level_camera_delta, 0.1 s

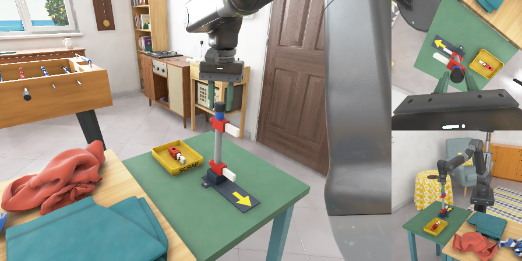R 67 228 620, 0 100 0, -95 0 30, 37. Base. Camera 493, 0 44 90, 100 1 0

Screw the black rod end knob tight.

R500500500500500500463 B500500500
